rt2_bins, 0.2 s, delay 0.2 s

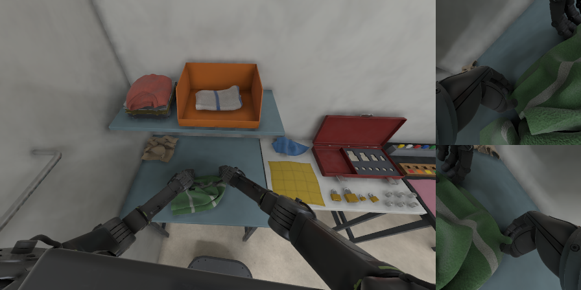R 540 35 796, 0 0 -100, 93 36 0, 17, tips 12 26 104, 17 55 105, 3 56 105, -11 53 102, -23 54 92. L 504 194 794, 0 0 -100, -99 -15 0, 19, tips 13 -24 104, 17 -56 105, 3 -56 105, -11 -53 102, -24 -55 92. Base. Head 7 50. Camera 127 10 1576, 63 8 -77, 12 -99 0

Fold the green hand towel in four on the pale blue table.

0 128 128 128 128 128 128 255 128 128 128 128 128 128 128 128 128 128 128 128 128 127 128 127 128 127 128 128 128 255 127 128 129 128 128 128 128 129 129 128 129 128 129 129 128 128 128 128 128 128
